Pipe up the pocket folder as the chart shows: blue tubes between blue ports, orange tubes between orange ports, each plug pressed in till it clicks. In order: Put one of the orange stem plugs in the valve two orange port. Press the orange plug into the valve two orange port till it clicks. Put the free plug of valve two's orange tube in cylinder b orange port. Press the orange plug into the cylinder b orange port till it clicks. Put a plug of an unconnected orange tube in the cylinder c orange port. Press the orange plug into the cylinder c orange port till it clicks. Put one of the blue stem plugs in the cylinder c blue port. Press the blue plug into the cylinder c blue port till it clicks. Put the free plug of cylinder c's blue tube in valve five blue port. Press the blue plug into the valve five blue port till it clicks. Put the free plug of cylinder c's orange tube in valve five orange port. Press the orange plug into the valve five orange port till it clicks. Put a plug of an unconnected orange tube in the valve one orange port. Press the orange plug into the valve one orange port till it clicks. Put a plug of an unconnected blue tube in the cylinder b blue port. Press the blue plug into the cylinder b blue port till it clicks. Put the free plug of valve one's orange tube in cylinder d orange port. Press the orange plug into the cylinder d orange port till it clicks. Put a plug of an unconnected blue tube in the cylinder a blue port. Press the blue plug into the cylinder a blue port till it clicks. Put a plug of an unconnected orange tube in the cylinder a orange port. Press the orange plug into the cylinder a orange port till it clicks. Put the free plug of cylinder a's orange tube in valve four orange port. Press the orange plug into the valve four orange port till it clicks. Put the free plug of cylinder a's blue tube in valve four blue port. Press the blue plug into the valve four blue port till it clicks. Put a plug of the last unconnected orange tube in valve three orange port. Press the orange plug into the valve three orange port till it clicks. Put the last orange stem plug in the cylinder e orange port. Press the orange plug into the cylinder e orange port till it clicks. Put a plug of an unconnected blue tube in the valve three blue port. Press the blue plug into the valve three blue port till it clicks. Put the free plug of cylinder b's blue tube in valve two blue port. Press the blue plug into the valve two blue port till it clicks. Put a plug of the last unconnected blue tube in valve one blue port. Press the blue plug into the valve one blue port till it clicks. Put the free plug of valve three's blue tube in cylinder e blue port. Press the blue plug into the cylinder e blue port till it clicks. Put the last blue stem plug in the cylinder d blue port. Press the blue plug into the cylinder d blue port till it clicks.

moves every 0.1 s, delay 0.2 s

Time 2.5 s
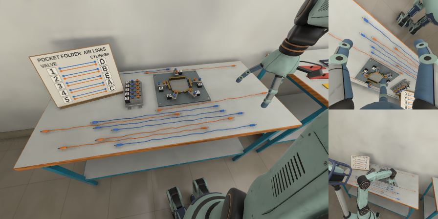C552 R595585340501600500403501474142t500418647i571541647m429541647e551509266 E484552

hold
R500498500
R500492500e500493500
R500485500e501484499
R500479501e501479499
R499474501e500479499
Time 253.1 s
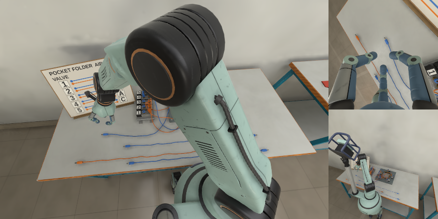C560 R424643317458590488579542545033t500475646i521512646m479512646e504529286 E495560

R472518459494512510500
R476522464495511509500
R478523468496509508500
R480526471496508507500
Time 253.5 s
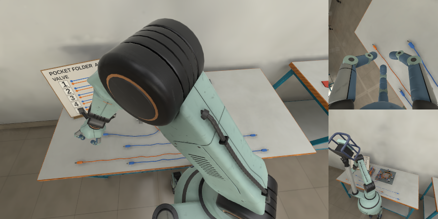C560 R410649297442581490578558524033t500475646i521512646m479512646e497530280 E495560

R479530472496508507500
R477535472496508507500
R477538474497507506500
R480538481498505504500
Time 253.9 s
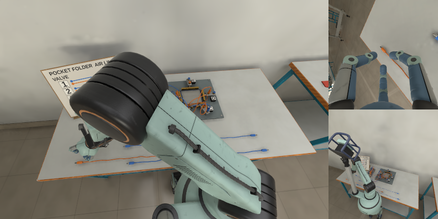C560 R400661284433574493573567511033t500475646i521512646m479512646e486538276 E495560

R484533490
R491520496500501501500
hold
hold
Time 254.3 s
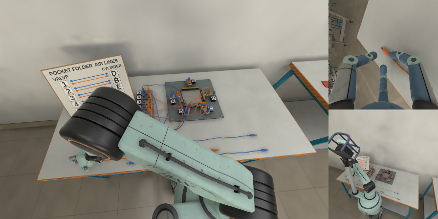C560 R392676277430571495571570505033t500475646i521512646m479512646e474552273 E495560

hold
R493506501
R487511501
R486513500500499500500
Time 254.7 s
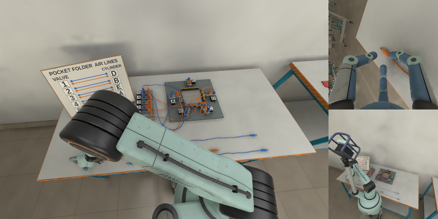C560 R391677277429571495571571505033t500475646i521512646m479512646e473554273 E495560

R489511499t500505500i496498500m504497500
R493508499t500511500i490495500m510494500
R496506499t500511500i490495500
R498505500t500501500i498499500m502499500
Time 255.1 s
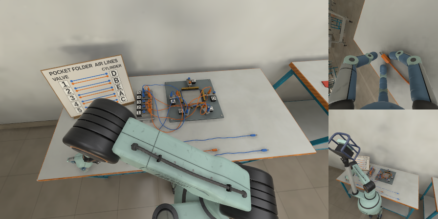C560 R386683277430571495571571505029t500478646i520511646m480511646e470560273 E495560

R500504500t500506497i492495496m508495496
Rt500512494i485491491m515492491
Rt500517492i480489488m520489488
hold
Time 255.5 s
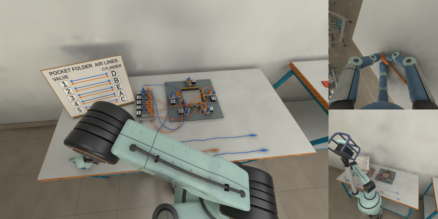C560 R385684277430571495571571506012t500486645i513506645m487506645e469562272 E495560

Rt500506497
hold
hold
hold
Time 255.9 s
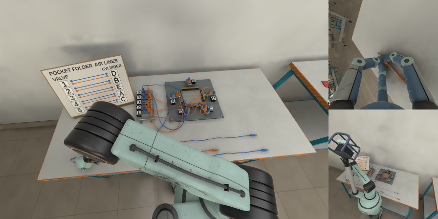C560 R385684277430571495571571505002t500494642i510502644m490502644e469563272 E495560

R503489502m517494490
R507476504500500499500
R518467509499500494500
R528463515499500488500
R529470517500501487500
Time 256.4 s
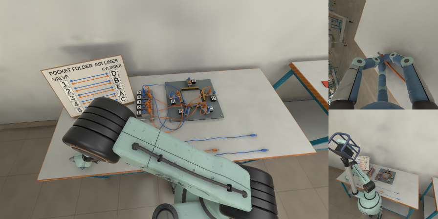C560 R387679278430571495571570506002t500494642i510502644m490502644e471558273 E495560

R527479516500501488500
R523487513500501489500
R519491512500501491500m517495490
R518493511500500491500
